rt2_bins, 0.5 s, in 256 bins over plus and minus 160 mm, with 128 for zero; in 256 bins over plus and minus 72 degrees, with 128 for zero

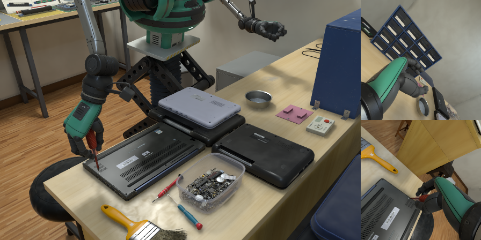R 204 -651 97, -7 22 -97, -16 -96 -21, 10, tips 16 33 124, 24 59 125, 6 56 125, -10 43 56, -22 42 51. L 363 211 207, 37 -93 -2, -93 -36 -3, 42, tips 15 -18 124, 23 -75 126, 6 -75 125, -10 -40 66, -21 -39 60. Base. Camera 765 -1092 584, -47 72 -51, 84 54 -2

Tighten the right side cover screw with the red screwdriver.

0 127 129 123 128 128 128 253 127 128 129 128 128 128 128 128 128 128 128 128 128 128 128 128 128 128 128 128 128 143 128 128 128 128 128 128 128 128 128 128 128 128 128 128 128 128 128 128
